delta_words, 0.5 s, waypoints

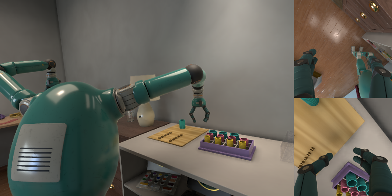R 324 301 1098, 2 100 -1, 100 -2 0, 51, tips 0 -34 146, 12 33 147, -12 34 147. L -641 104 1173, 0 100 0, 99 0 -17, 126, tips 0 75 145, 12 -74 147, -12 -74 147. Base. Camera 404, -1 12 99, 100 7 0

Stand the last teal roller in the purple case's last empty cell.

R left 86 down 9 away 157 tipleft 1 open 1t500501500i500499500m500500500 L right 0 B500500500
